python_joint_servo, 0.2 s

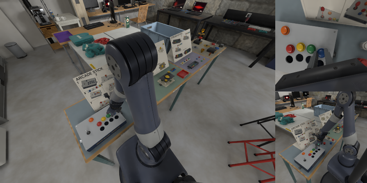R joints -10 25 123 32 16 125, 392 92 73, 27 19 -94, 59 -81 0, 23. Torso joints 510. Camera 6 114 712, 55 -33 -76, -51 -86 0
arm.servo_j([-0.175, 0.444, 2.155, 0.550, 0.280, 2.179])
arm.gripper.move(0.023)
torso.move(0.510)

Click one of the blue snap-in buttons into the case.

arm.servo_j([-0.179, 0.442, 2.153, 0.531, 0.283, 2.200])
arm.gripper.move(0.015)
